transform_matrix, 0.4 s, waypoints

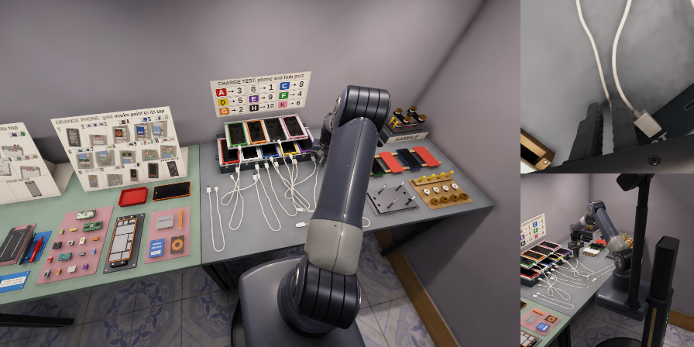R 558 -243 30, -1 1 -100, 45 89 0, 12. Base. Head -11 52. Camera 16 138 735, 60 -12 -79, -19 -98 0
matrix: -0.893 0.450 -0.012 0.558 0.450 0.893 0.008 -0.243 0.015 0.002 -1.000 0.030; gripper: 0.012
base: 0.000 0.000 0.000
head: -0.190 0.909

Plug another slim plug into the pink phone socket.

matrix: -0.893 0.450 -0.010 0.560 0.450 0.893 0.007 -0.240 0.012 0.002 -1.000 0.013
head: -0.191 0.908
